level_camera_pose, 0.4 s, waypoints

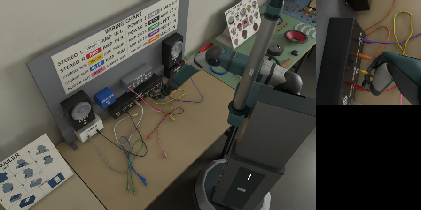R -55 1278 1127, -89 45 2, 43 83 36, 0, tips 17 35 107, 18 56 109, 6 45 62. Base. Camera 1326, 0 77 64, 100 0 0
R486820532411545502543583536000t500500500i500500500m500500500 B500500500

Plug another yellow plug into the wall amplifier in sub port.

R484821531409542500538583541000t501506498i501494497 B500500501
